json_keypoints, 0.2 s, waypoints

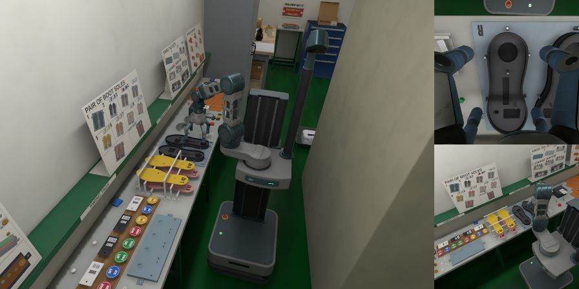R -91 -399 939, 1 -3 -100, 73 -68 3, 136, tips 0 -78 157, 78 0 157, 0 78 157, -78 0 157. Base. Camera 1299 11 1855, -81 -16 -56, -23 97 5
{"arm": {"points": [-92.7, -396.0, 1058.8, -148.2, -345.7, 936.7, -33.8, -452.2, 941.1], "thumb": [0.0, -77.5, 157.4], "index": [77.7, 0.0, 157.2], "middle": [0.0, 77.8, 157.4], "ring": [-77.7, 0.0, 157.4]}, "base": [0.0, 0.0, 0.000]}

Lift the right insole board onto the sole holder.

{"arm": {"points": [-94.7, -397.6, 1058.9, -150.1, -346.2, 937.2, -35.6, -452.8, 940.6], "thumb": [0.0, -77.3, 157.4], "index": [77.5, 0.0, 157.3], "middle": [0.0, 77.6, 157.4], "ring": [-77.9, 0.0, 157.4]}, "base": [-74.5, -1.4, 0.044]}
